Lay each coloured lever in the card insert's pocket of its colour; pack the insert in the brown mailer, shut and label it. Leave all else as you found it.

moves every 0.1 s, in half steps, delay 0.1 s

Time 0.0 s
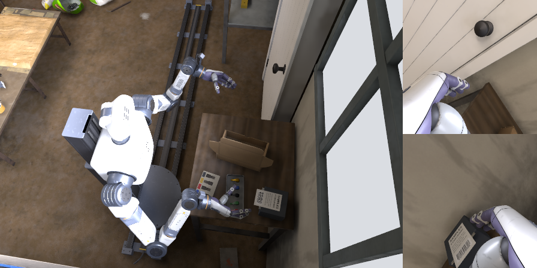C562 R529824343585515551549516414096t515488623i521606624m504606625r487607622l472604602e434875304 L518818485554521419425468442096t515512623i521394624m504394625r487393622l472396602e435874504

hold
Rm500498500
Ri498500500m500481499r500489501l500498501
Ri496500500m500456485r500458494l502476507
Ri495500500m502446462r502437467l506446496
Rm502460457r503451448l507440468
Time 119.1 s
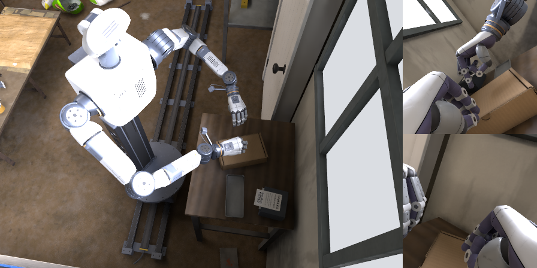C562 R534828412548578539583445507000t521544582i517550625m506543574r490541566l478539560e430776343 L528829440512583446483555581000t515459624i521449625m504451625r487449622l473447610e466787544

Rt495468542i497545502
Rt495449532i499546498l501500500
Rt497455514i500534495
Rt499473500
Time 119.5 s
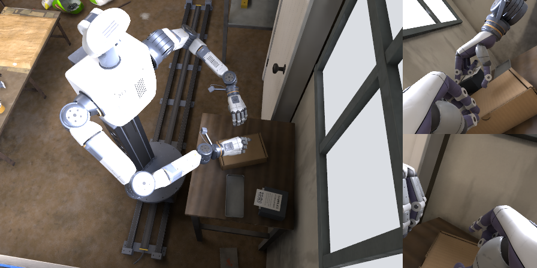C562 R534828412548578539583445507058t516498625i515599626m506543574r490541566l478539560e430776343 L528829440512583446483555581000t515459624i521449625m504451625r487449622l473447610e466787544

Rt499489498
hold
hold
R498502475495508496500t500507501i500494501 L507500495509502508500
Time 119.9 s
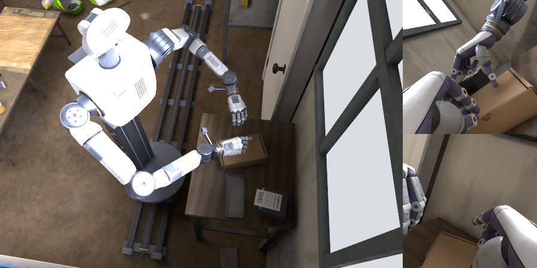C562 R534828412548578539583445507071t515488623i515605624m506543574r490541566l479539560e430776343 L528829440512583446483555581000t515459624i521449625m504451625r487449622l473447610e466787544

R498504442492518491500t500514501i500488501 L515498489520504517500
R497508410488526484500t500515501i500488501e456526477 L520496486526506522500
R499510392485532481500t500512500i500492499e451530481 L518498486526504522500
R498510384484534478500t500513500i500491499e449534485 L519498487526502522500
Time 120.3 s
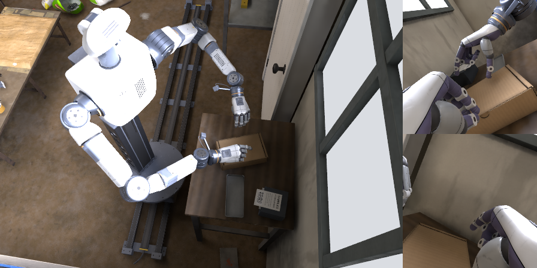C562 R534829395561576523578437498048t515504624i515590626m506543574r490541566l479539560e422781339 L531829438497591460479539590000t515459624i521449625m504451625r487449622l473447610e485774544

R497510385483536477500t500514500i500490500e456534493 L518496489525500520500
R497510385482536479500t500513500i500488500e462530498 L521496489524492515500
R498510384482536479500t500510500i500488500e470526503 L522498487522482508500
R499514385483534480500t500508500i500488500e484522510 L519500487516476500500
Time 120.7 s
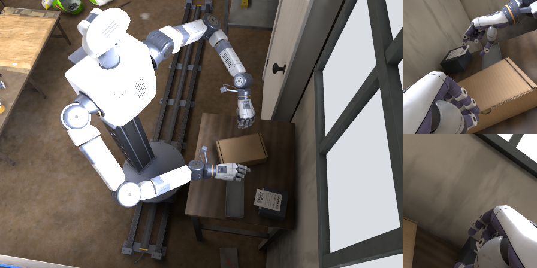C562 R534831369575566496565425488025t515520624i515576625m506543574r490541566l479539560e414787338 L535829436488596475470520593000t515459624i521449625m504451625r487449622l473447610e497767540

R506518393485532481500t500498500i500498500e498518517 L513500488508472494500
R519528426489522485500t501507498i501491498m500500499r500500499l500501499 L508498491502470489500
R530534463t500503500i500496500m500500501r500499500l500501500 L507500492499470486500
R525524490 L508500491499470483500
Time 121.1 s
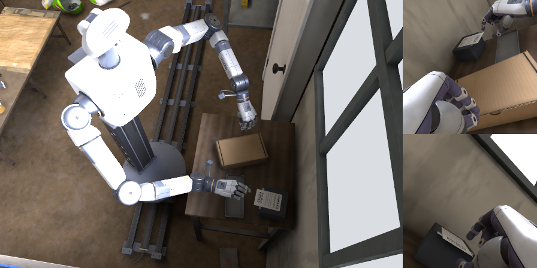C562 R537836352580557479555418485015t515525624i516567625m506543574r490540566l478539559e417790343 L537829434500597477453520586000t515459624i521449625m504451625r487449622l473447610e496768540

Rm500500501l501500500 L509500492499470483500
Rt501510498i501490497m500500498r500501498l501500498 L508498494499470483500
Rt500501500i499500500m500500499r500501500l500499500 L507498492500472484500
L504500495501482490500
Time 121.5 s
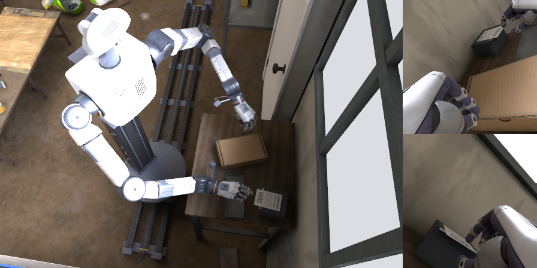C562 R539837352579557479555418485008t516530623i516562624m506543573r490540565l479539558e418790345 L540829432516596478439527574000t515459624i521449625m504451625r487449622l473447610e485784537

Ri499505501m500500501r500500501
hold
hold
R515500495 L500500500
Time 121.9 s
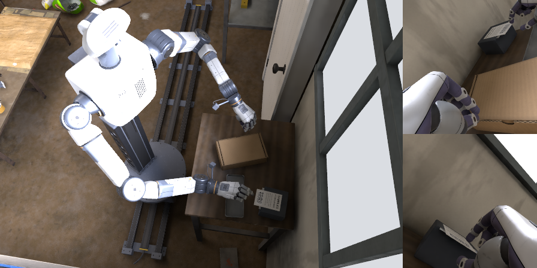C562 R539837352579557479555418485014t515526624i515567625m506543574r490540566l478539559e418790345 L540829432518596479437527572000t515459624i521449625m504451625r487449622l473447610e483787536

R528498490500502500500
R532498491
R528500492499500502500
R525500493
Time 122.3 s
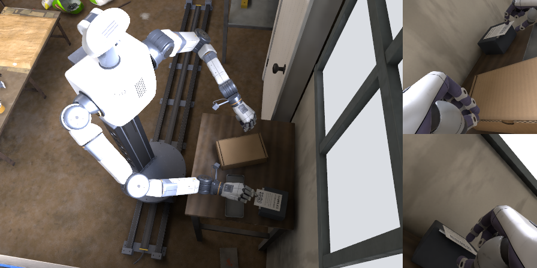C562 R545837350579557479555418485014t515526624i515567625m506543574r490540566l478539559e423789348 L540829432518596479437527573000t515459624i521449625m504451625r487449622l473447610e483786536

R521500494
R513500498
hold
hold
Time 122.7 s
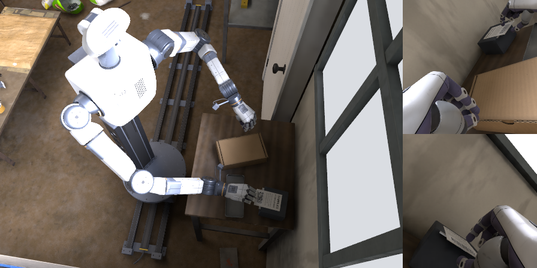C562 R547837349579558479556418485014t515526624i515567625m506543574r490540566l478539559e426788351 L540829432518596479437527573000t515459624i521449625m504451625r487449622l473447610e483786536

hold
Rt500506500i500496500
hold
Ri500496500
Rt500505500i501495500
Rt500504500
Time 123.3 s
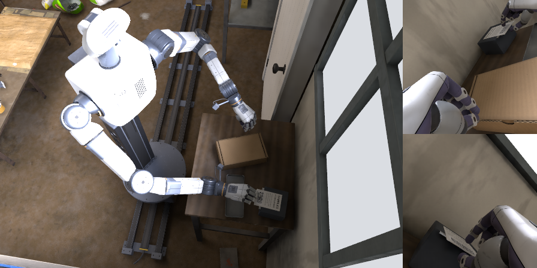C562 R547837349579558479556418485006t515532624i515563625m506543574r490540566l478539559e426788351 L540829432518596479437527573000t515459624i521449625m504451625r487449622l473447610e483786536

Rt500504500i501495500
Rt500504500i500495500
Rt500504500
Rt500505500i500495500
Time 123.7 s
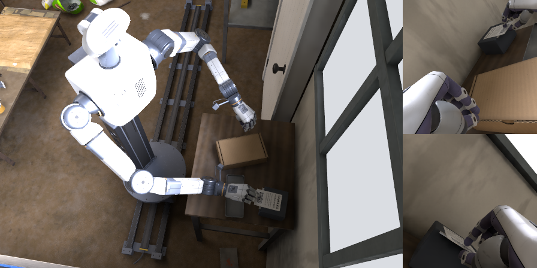C562 R547837349579558479556418485000t515537625i516557626m506543574r490540566l478539559e426788351 L540829432518596479437527573000t515459624i521449625m504451625r487449622l473447610e483786536

Rt500505500i501495500
Rt500502499i500498499
Rt500506497i501495497m500500499r500500499l501501499
Rt501510496i502491496m500500497r500500497l501501497
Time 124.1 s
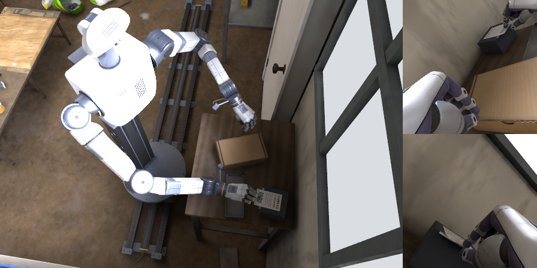C562 R547837349579557479555418485000t515539625i516555626m506543574r490540566l478539559e426788351 L540829432518596479437527573000t515459624i521449625m504451625r487449622l473447610e483786536

Rt501510496i502489496
Rm500500497r500500497l501500497
R500492500m500500497r500500497
R499480502500500500500m500500497r500500497l500500498
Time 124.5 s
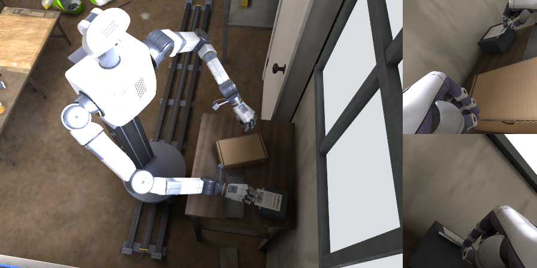C562 R547837349579557478555418485000t515542623i516555625m506543571r490540562l479540556e426788350 L540829432518596479437527573000t515459624i521449625m504451625r487449622l473447610e483786536

R497466503i502489496m500500497r500500497l500500498
R493454502
R489444501t501507498m500500497r500501497l500501498e479482460
R486438501e479480457
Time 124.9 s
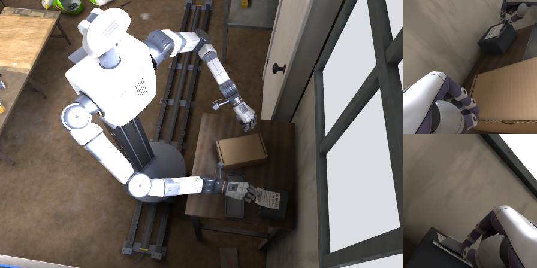C562 R547829350579557478555418485000t515542623i517553625m506543567r490540559l479540554e422786344 L540829432518596479437527573000t515459624i521449625m504451625r487449622l473447610e483786536

R486436504m500500497l500501498e477480459
R486434504m500501498r499501498e478480462
R486432507e481478464
R485434511e482476469
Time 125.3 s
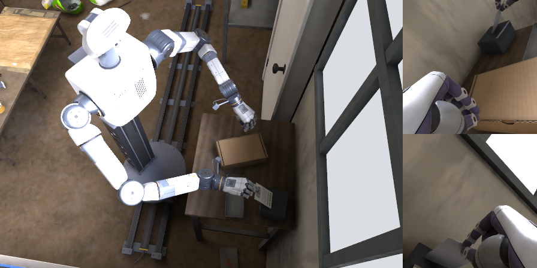C562 R544815350579557478555418485000t515542623i517553625m506544564r490542557l478541551e418782336 L540829432518596479437527573000t515459624i521449625m504451625r487449622l473447610e483787536

R484446531501494498500e487482478
R482472556503488500500m500501499r500502499l500501500e492494491
R484492579506484500500e499506502
R486500589507484501500e502512510
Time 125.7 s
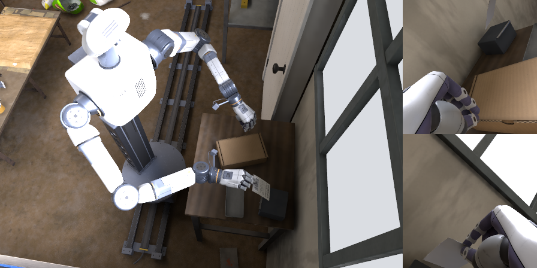C562 R540806359580558484556418487000t515542623i517553625m506545563r490543556l478541551e416780333 L540829432518596479437527573000t515459624i521449625m504451625r487449622l473447610e483787536

R486502592507482501500e507512514
R486504592506482500500e507512517
R486506592507482498500e510514519
R486506594508482499500
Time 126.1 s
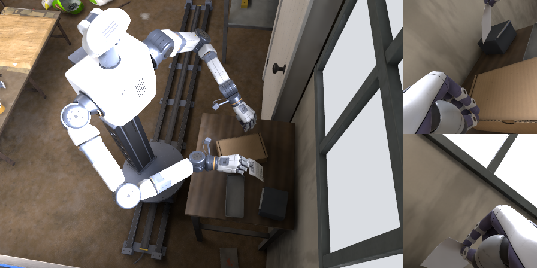C562 R537807379581558496558419490000t515542623i517553625m506545563r490543556l478542551e417783337 L540829432518596479437527573000t515459624i521449625m504451625r487449622l473447610e483786536

R486504592507482501500
R485504593506480500500
R486506589506482500500e513512525
R489510583506484500500e517510526
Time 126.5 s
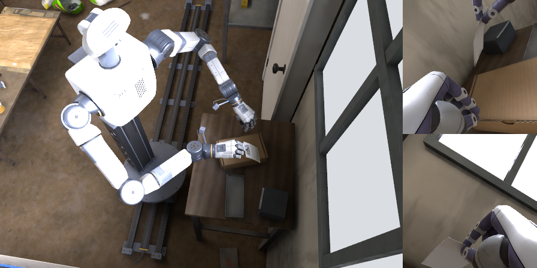C562 R534808399581558510558419494000t515542623i517553625m506545563r490543556l478542551e420786342 L540829432518596479437527573000t515459624i521449625m504451625r487449622l473447610e483786536

R491518562506488500500
R495534533
R498532509500498500500t502507497
R499518502
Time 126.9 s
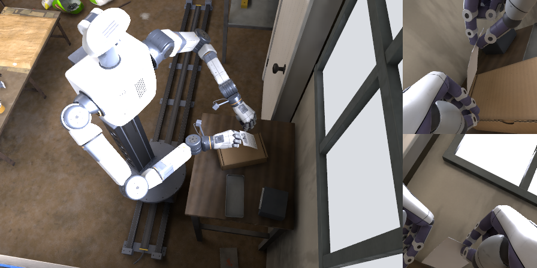C562 R532813410580557517559419495000t515542623i517553625m506545563r490543556l478542551e421790346 L540829432518596479437527573000t515459624i521449625m504451625r487449622l473447610e483786536

hold
R500500500
hold
R498504499500502500500
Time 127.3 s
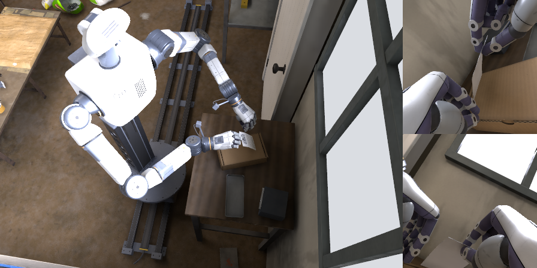C562 R532814410580557517559419496000t516542623i517553625m506545563r490543556l478542551e420790347 L540829432518596479437527573000t515459624i521449625m504451625r487449622l473447610e483786536

R497514497500506500500
R496522499500508500500
R497524500500506500500
R497524500
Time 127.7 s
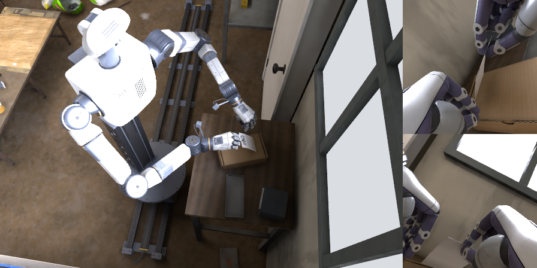C562 R532817410581557514559419494000t516542623i517553625m506545563r490543556l478542551e419793349 L540829432518596479437527573000t515459624i521449625m504451625r487449622l473447610e483786536

R497524500e499506507
R494526500e499504504
R491526498
R489526498
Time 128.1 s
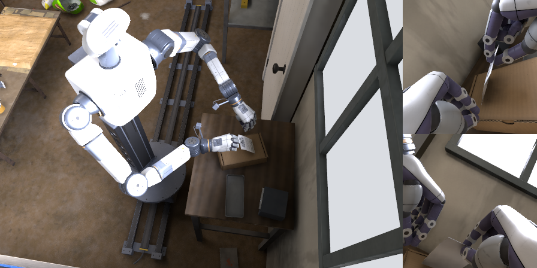C562 R531822410581557514558419493000t516542623i517553625m506545563r490543556l478542551e419794350 L540829432518596479437527573000t515459624i521449625m504451625r487449622l473447610e483786536

R486526498
R484526497 L502502489
R484528497 L509506468
R487528497t503508498 L515508449
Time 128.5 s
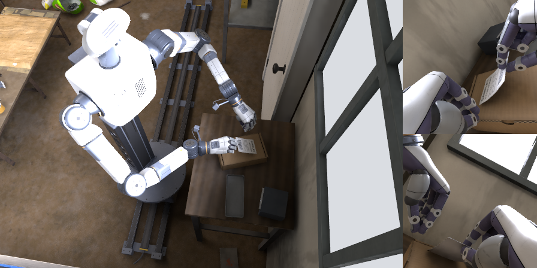C562 R528828409581557514558419493000t516542623i517553625m506545563r490543556l478542551e416796351 L540829431518596479437527573000t515459624i521449625m504451625r487449622l473447610e484789533

R487528497 L517510441
R487528497 L516512442
R489526498e496504505 L514514448500500497500
R490520499e500502503 L510518461
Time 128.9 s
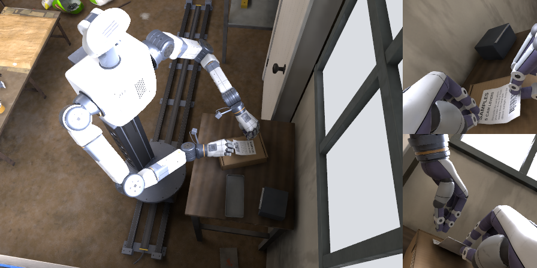C562 R525834408581557514559419493000t516542624i517553625m506545563r490543556l478542551e414798352 L544831419518596479437527573000t515459624i521449625m504451625r487449622l473447610e487796521

L507526480
R500504500 L504530495
L502526501
L499520502
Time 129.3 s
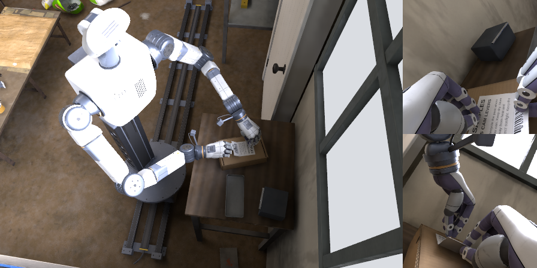C562 R524836408581557514559419493000t516542624i517553625m506545563r490543556l478542551e414798352 L545837415519596479437528573000t515459624i521449625m504451625r487449622l473447610e486799518

L500516500
R498498499 L500516500t501490497i499507498m500502499
Lt502483493i499511496m500504498
Lt502481492i499513495m500505498
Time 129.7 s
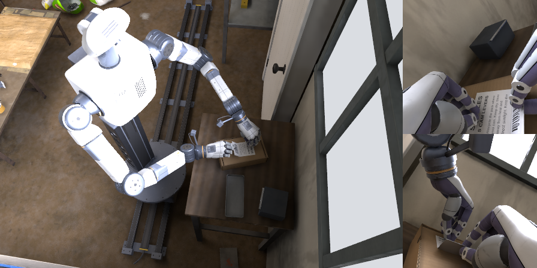C562 R524836408581557514559419494000t517541624i517552625m506545563r490543556l478542551e414798352 L545838415519596479437529573000t515457623i521448626m504451625r487449622l473447610e486799518

L502510501m500505497
Rt502510497 Lt501491496i498507497m500502499
Lt500501500i498502499m500499500
Rt501505498i500496498 Lt500502500i499502499
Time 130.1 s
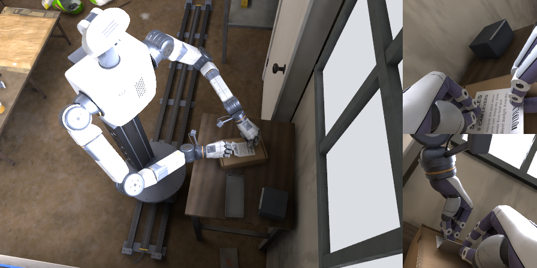C562 R524836408581557514559419493000t517541624i517552625m506545563r490543556l478542551e414798352 L545839415519596479437529573000t515455623i522448626m504451625r487449622l473447610e486799518

Rt500500499i500499500 Lt500498499i499504499m500501500
Rt500498500i500502500 Lt501490495i499509496m501504498
Rt500496500i500505500 Lt501484492i498512495m501505497
Lt500490495m501504498r500504500l500505500
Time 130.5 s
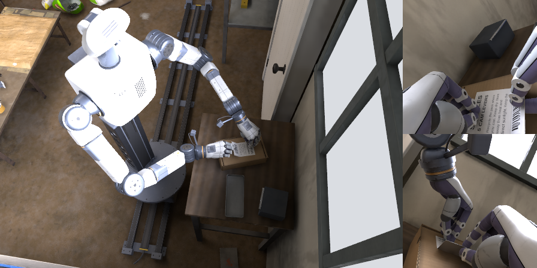C562 R524836408581557514558419493000t516538624i517553625m506545563r490543556l478542551e414798352 L545839415519596479437528573000t515456622i522449626m504451625r487449622l473447610e486799518

Ri500503500 Lt500499499i499506498m500501500
Lt499503501i500504499
Lt500499500i500506498
Li499506498
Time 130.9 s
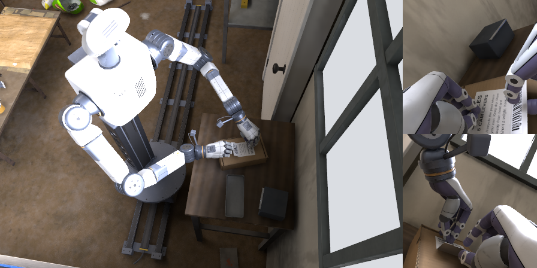C562 R524836408581557514558419493001t516535624i517557624m506545563r490543556l478542551e414798352 L545839415519596479437529573000t515457622i523450626m504451625r487453622l473452610e486799518

Rt501501499 Lt500497500
R503500500499502510500 Li498506498
R507498501496502523500
R510498501494500534500
R510498501493500539500e534460476 Lt501497499i498507497
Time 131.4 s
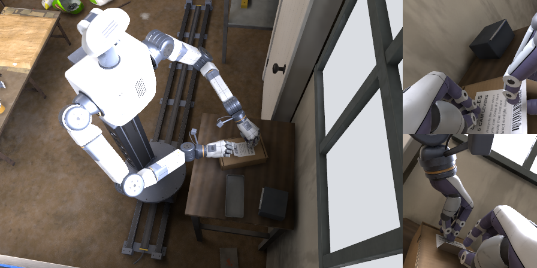C562 R524836408574566512567426494000t516536623i517557624m506545563r490543556l478542551e415796350 L545839415519596479437529573000t515456623i522449626m504451625r487453622l473452610e486799518

R510500501491500540500t501499501e548446476
R509500502491498540500e555440479 Lt500501500i499505498m500501500
R504504501494498537500e550442485
R502504501495500533500 Li500505498
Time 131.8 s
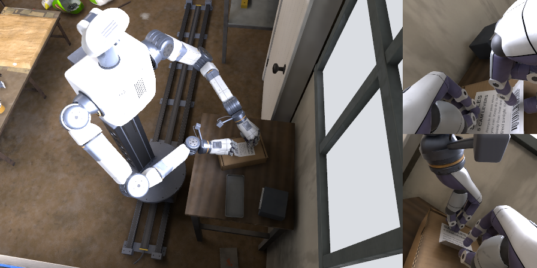C562 R525836408553584508584446498000t517537624i517557624m506545563r490543556l478542551e425785346 L545839415519596479437529573000t515456622i522449626m504451625r487453622l473452610e486800517

R496504499496500523500 Lt500498499i499506498m500502499
R489502498498500511500t499499500i499501500m500498504r500498504l501498503
R484500497t498499500i499502501m500499504l500499503 Lt500498499
R483500495t498499500i499502501m500500505r500498506l501498505
